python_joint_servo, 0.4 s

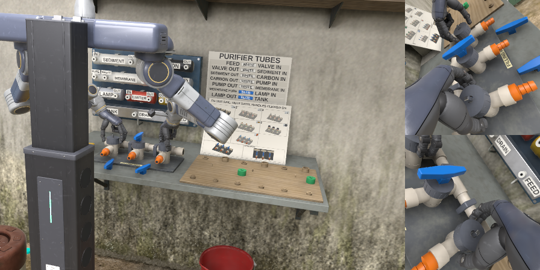R joints 57 51 -96 99 43 -55 15, 489 -131 89, 0 0 -100, 86 52 0, 64, tips 15 7 124, 24 87 125, 6 87 125, -10 40 66, -22 39 59. L joints 47 53 -82 81 81 -67 -55, 487 121 87, 0 1 -100, -18 98 1, 64, tips 15 -7 124, 24 -87 126, 6 -87 126, -10 -40 65, -22 -39 60. Torso joints 642. Base. Camera -1054 -605 582, 95 19 -26, 21 -97 7
right.servo_j([1.000, 0.899, -1.667, 1.730, 0.742, -0.966, 0.257])
right.gripper.move(0.064)
right.move_thumb(0.015, 0.007, 0.124)
right.move_index(0.024, 0.087, 0.125)
right.move_middle(0.006, 0.087, 0.125)
right.move_ring(-0.010, 0.040, 0.066)
right.move_little(-0.022, 0.039, 0.059)
left.servo_j([0.824, 0.929, -1.431, 1.406, 1.421, -1.177, -0.958])
left.gripper.move(0.064)
left.move_thumb(0.015, -0.007, 0.124)
left.move_index(0.024, -0.087, 0.126)
left.move_middle(0.006, -0.087, 0.126)
left.move_ring(-0.010, -0.040, 0.065)
left.move_little(-0.022, -0.039, 0.060)
torso.move(0.642)
base.move(0.000, 0.000, 0.000)

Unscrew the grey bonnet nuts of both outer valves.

right.servo_j([0.733, 0.642, -1.482, 1.758, 0.059, -1.504, 1.136])
right.move_thumb(0.015, 0.008, 0.124)
right.move_ring(-0.010, 0.040, 0.065)
left.servo_j([0.482, 1.089, -1.356, 0.968, 1.686, -1.592, -1.786])
left.move_little(-0.021, -0.039, 0.059)
